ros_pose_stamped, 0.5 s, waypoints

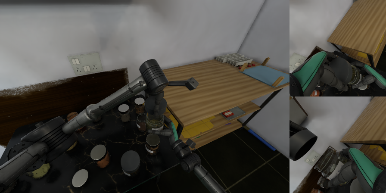R 468 -50 866, 42 91 -1, 91 -42 2, 87, tips 15 -6 124, 21 96 125, 4 95 126, -13 96 122, -28 91 109. L 466 -50 1003, 0 0 -100, -99 13 0, 86, tips 15 7 124, 21 -94 125, 4 -94 126, -13 -88 122, -28 -87 109. Base. Head 0 36. Camera 129 0 1337, 76 0 -65, 0 -100 0
right_pose: {position: {x: 0.4677, y: -0.0504, z: 0.8662}, orientation: {x: -0.596, y: -0.385, z: -0.597, w: 0.374}}
right_gripper: {position: 0.0869}
right_thumb: {thumb_x: 0.0147, thumb_y: -0.0063, thumb_z: 0.1245}
right_index: {index_x: 0.0210, index_y: 0.0959, index_z: 0.1252}
right_middle: {middle_x: 0.0038, middle_y: 0.0953, middle_z: 0.1255}
right_ring: {ring_x: -0.0126, ring_y: 0.0957, ring_z: 0.1222}
right_little: {little_x: -0.0280, little_y: 0.0905, little_z: 0.1088}
left_pose: {position: {x: 0.4662, y: -0.0499, z: 1.0026}, orientation: {x: -0.660, y: 0.751, z: 0.002, w: 0.000}}
left_gripper: {position: 0.0859}
left_thumb: {thumb_x: 0.0150, thumb_y: 0.0070, thumb_z: 0.1244}
left_index: {index_x: 0.0214, index_y: -0.0940, index_z: 0.1250}
left_middle: {middle_x: 0.0044, middle_y: -0.0939, middle_z: 0.1256}
left_ring: {ring_x: -0.0125, ring_y: -0.0882, ring_z: 0.1217}
left_little: {little_x: -0.0278, little_y: -0.0869, little_z: 0.1089}
base: {forward: 0.0000, left: 0.0000, turn_left: 0.000}
head: {pan: -0.001, tilt: 0.620}

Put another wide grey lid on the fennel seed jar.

right_pose: {position: {x: 0.4676, y: -0.0504, z: 0.8671}, orientation: {x: -0.596, y: -0.385, z: -0.598, w: 0.374}}
right_gripper: {position: 0.0717}
right_thumb: {thumb_x: 0.0163, thumb_y: 0.0399, thumb_z: 0.1245}
right_index: {index_x: 0.0208, index_y: 0.0650, index_z: 0.1241}
right_middle: {middle_x: 0.0041, middle_y: 0.0794, middle_z: 0.1243}
right_ring: {ring_x: -0.0125, ring_y: 0.0895, ring_z: 0.1226}
right_little: {little_x: -0.0271, little_y: 0.0898, little_z: 0.1090}
left_pose: {position: {x: 0.4662, y: -0.0496, z: 0.9594}, orientation: {x: -0.660, y: 0.751, z: 0.002, w: 0.000}}
left_gripper: {position: 0.0707}
left_thumb: {thumb_x: 0.0170, thumb_y: -0.0370, thumb_z: 0.1253}
left_index: {index_x: 0.0194, index_y: -0.0580, index_z: 0.1221}
left_middle: {middle_x: 0.0058, middle_y: -0.0770, middle_z: 0.1245}
left_ring: {ring_x: -0.0118, ring_y: -0.0835, ring_z: 0.1216}
base: {forward: 0.0000, left: -0.0001, turn_left: 0.000}
